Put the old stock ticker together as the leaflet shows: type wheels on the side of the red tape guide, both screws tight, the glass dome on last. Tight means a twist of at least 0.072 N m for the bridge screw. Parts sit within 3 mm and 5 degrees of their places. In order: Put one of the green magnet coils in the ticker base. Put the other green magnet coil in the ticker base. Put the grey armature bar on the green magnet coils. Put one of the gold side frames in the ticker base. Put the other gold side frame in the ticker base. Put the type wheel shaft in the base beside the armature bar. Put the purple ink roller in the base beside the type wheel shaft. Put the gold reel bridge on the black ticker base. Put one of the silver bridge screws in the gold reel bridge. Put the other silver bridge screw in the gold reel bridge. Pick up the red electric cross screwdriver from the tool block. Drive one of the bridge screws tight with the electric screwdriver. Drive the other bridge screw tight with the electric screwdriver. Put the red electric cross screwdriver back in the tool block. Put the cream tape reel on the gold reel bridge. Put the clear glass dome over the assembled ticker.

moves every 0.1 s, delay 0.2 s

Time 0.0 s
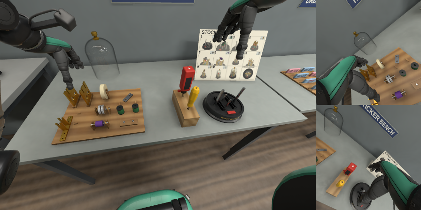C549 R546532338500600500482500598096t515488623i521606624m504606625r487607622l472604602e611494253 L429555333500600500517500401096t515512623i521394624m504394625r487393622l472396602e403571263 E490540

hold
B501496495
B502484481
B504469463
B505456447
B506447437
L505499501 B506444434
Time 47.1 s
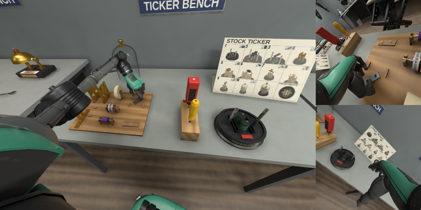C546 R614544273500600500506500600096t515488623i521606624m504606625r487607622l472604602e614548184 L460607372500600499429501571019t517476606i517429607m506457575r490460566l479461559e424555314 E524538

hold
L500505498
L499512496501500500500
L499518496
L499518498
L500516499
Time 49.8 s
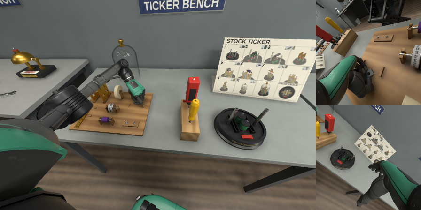C546 R614544273500600500506500600096t515488623i521606624m504606625r487607622l472604602e614548184 L460616371500600500430500571008t517470606i518437607m506457569r490460561l479460555e424558313 E524538

Lm500500497r500499497l500499498
hold
Lm500500497
Lt501493497i501507497m500500499
Lt500498499i500502499m500500501
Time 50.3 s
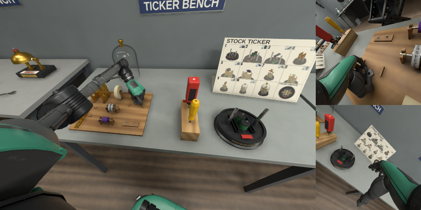C546 R614544273500600500506500600096t515488623i521606624m504606625r487607622l472604602e614548184 L460616371500600500430500571008t518470606i518437607m506457564r491459557l479459552e424558313 E524538

Lt500501500i500499500r500500501
Lt500502500
Lt500503500i500498500
Lt500503500i500497500
Lt499506500i499494500m500500502r500501501l500501502
Li498494500m500500505r500500503l501502503
Li498494501m500500506r500500504l500501505
Lm500500505r500500503
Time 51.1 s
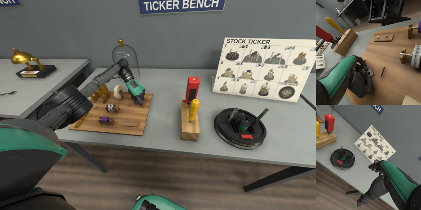C546 R614544273500600500506500600096t515488623i521606624m504606625r487607622l472604602e614548184 L460616371500600500430500571017t517476606i518432607m506457567r491460559l479460553e424558313 E524538

Lt500499500m500500503l500500503
Lm500500502r499500502
Ll500500502
Li499499501r500500502
L500498500r500500502
L500492500i499499502
L500485500500499500500
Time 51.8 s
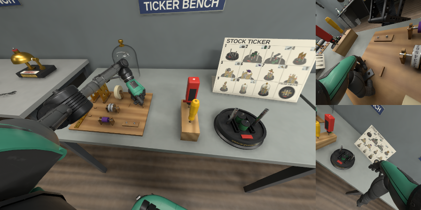C546 R614544273500600500506500600096t515488623i521606624m504606625r487607622l472604602e614548184 L460616371500600500430500571019t517477606i517428607m506457574r490460565l478461559e424558313 E524538

L499480499i500502500
L499481499
L499488500i500502499
hold
hold
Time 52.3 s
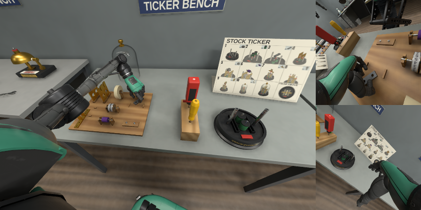C546 R614544273500600500506500600096t515488623i521606624m504606625r487607622l472604602e614548184 L460608371500600500429500571019t517477606i517429608m506457574r490460566l478461560e422556313 E524538

hold
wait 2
L499500500
hold
hold
L500500499
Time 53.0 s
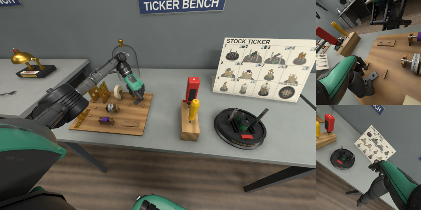C546 R614544273500600500506500600096t515488623i521606624m504606625r487607622l472604602e614548184 L460608371500600500429500571018t517477606i517430608m506457574r490460566l478461560e422556313 E524538

L501505498500498500500
L502510497500495500500
L502515498
L501517498500497500500
L501515499
L500511499
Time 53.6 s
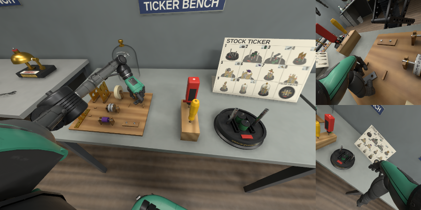C546 R614544273500600500506500600096t515488623i521606624m504606625r487607622l472604602e614548184 L460612370499600499426500568018t517477606i517430608m506457574r490460566l478461560e421559311 E524538

L500505500
hold
hold
Lt500498500i500502500
Lt501496500i501504500
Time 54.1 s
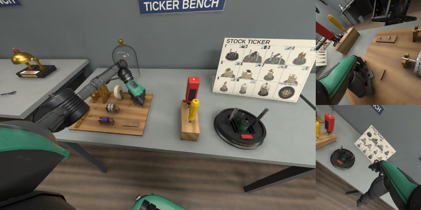C546 R614544273500600500506500600096t515488623i521606624m504606625r487607622l472604602e614548184 L461616370500600499426500567018t517477606i517430607m506457574r490460566l478461560e422560311 E524538

Lt501496500
Lt501496500i501504501
Li500504501
Li500504501
Lt500497500i500504500
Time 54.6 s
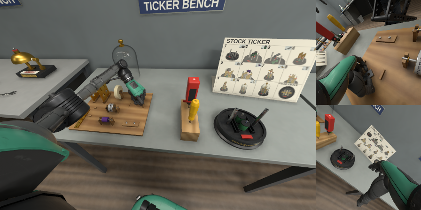C546 R614544273500600500506500600096t515488623i521606624m504606625r487607622l472604602e614548184 L461616370500600499426500567011t517472606i518436607m506457574r490460566l478461560e422560311 E524538

Lt500500499i500501500
Lt500496498i501504498m500500498r500500498l501500498
Lt500492496i501508496m500500497r500500497
Lt501490496i502509496m500500497r500500497l501500497
Lt501490496i502510496m500500497r500500497
Li502511496m500500497r500500497l501500498
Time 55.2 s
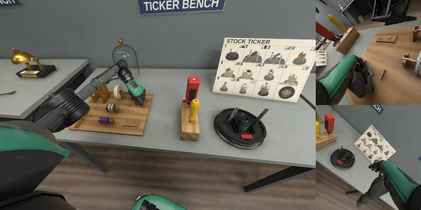C546 R614544273500600500506500600096t515488623i521606624m504606625r487607622l472604602e614548184 L461616370500600499426500567008t517470606i518437607m506457571r490460563l479461557e422560311 E524538

Lm500500497r500500497l500500498
L499495500m500500497r500500497l500500498
L499482500
L501465500m500500497r500499498l500499498
L502451500
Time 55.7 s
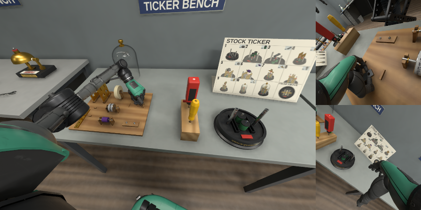C546 R614544273500600500506500600096t515488623i521606624m504606625r487607622l472604602e614548184 L460613370499600499426500567008t518470607i518437608m506457566r490460559l479460554e421559311 E524538

L504444499
L506441498500499499500m500499498r500499498l500499498e494481504
L509442496500498500500e495480505
L513443494500498500500e496478505
L519446492500497500500m500499500r499498499e499479506
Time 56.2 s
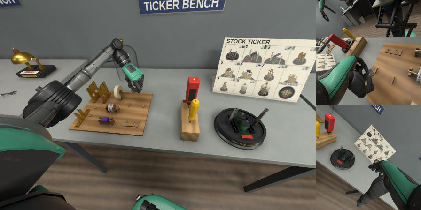C546 R614544273500600500506500600096t515488623i521606624m504606625r487607622l472604602e614548184 L463587369500600500425500566009t518470607i518437608m506456563r490459556l478459551e417551313 E524538

L525448490500496499500e500478505
L534455487500495499500e504483505
L541464483500494499500e507490504
L547476480500493499500e510498504
L552486479501492499500e511502504
